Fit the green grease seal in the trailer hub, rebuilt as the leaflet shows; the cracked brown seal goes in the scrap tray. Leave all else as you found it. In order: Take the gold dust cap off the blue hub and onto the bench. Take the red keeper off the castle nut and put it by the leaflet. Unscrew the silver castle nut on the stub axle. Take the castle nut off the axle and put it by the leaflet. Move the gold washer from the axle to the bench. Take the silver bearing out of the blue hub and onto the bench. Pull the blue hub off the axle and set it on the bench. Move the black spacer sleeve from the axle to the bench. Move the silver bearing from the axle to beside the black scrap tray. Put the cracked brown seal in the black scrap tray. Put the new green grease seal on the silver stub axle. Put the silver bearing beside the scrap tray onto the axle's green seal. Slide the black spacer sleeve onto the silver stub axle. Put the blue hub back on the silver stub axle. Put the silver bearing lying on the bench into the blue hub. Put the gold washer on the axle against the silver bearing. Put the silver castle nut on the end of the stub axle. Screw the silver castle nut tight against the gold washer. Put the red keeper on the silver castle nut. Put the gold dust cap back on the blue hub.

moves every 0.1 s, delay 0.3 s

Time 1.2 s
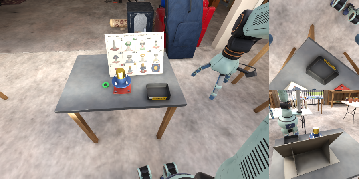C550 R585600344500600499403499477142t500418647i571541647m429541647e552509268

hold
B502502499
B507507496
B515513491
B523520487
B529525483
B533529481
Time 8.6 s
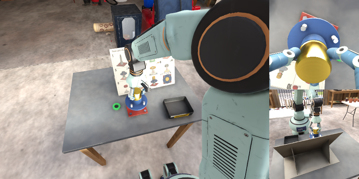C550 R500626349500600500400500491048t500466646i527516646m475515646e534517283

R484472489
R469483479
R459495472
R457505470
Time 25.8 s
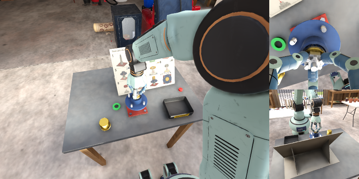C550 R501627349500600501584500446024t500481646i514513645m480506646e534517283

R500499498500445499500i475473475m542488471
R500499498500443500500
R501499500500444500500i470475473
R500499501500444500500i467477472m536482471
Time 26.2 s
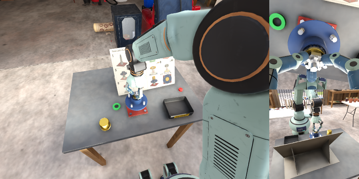C550 R501627349500600500597500526024t500481646i517512646m483509646e534517283

R500499501500444499500
R499499502500445499500i465479473m534481472
R499499501500445500500
R499499501500445500500i464479472m534481472
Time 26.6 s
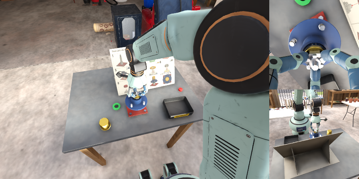C550 R501627349500600500554500584024t500481646i519510646m485511646e534517283

R499499501500444500500
R499499501500444500500
R498499500500445500500
R498499500501444500500
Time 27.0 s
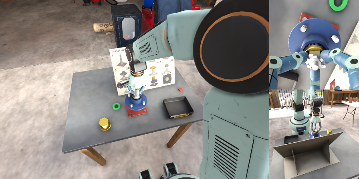C550 R501627349500600500474500597023t500481646i519510646m485511646e534517283

R499499500501444500500
R499499499500444499500
R499500499500445499500
R499499499500445500500
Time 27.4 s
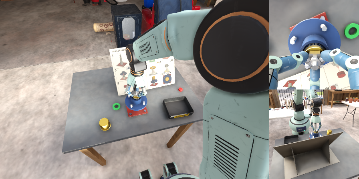C550 R501627349499600500411500545023t500481646i519510646m485511646e534517283

R499499499500445500500
R499500498500445499500
R500499498501445499500i464480472m534480472
R500499498500444500500
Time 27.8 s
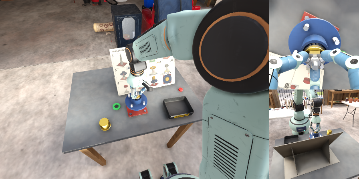C550 R501627349500600500410500456023t500481646i519510646m485511646e534517284

R500500499500444500500
R501499499500444500500t500523488i471484481m527485481
R501499499500448500500t500508497i489494495m510494495
R501500499500454500500t500499500i501500500m499500500
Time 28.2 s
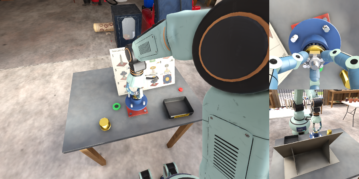C550 R500627349500600500464500407023t500481646i518511646m484510646e534517283

R501500499500473500500t500497500i503501500m498502500
R500500500500490500500t500495500i505501500m497503500
R500500500t500492500i508503500m493505500
Ri505503501m493505500
